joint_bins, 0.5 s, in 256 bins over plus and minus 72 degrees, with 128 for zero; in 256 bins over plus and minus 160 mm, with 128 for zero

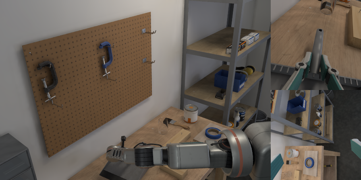R joints 151 48 -84 102 -124 136 44, 427 -288 651, 68 0 -73, -45 -78 -42, 144. L joints 89 87 -126 66 -18 60 -123, 516 679 58, 68 -49 -55, -58 -81 0, 21. Torso joints 359. Camera -839 732 1176, 89 -5 -44, -7 -100 -4

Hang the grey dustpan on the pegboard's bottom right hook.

128 128 128 128 128 128 128 255 122 134 129 121 152 160 96 1 128
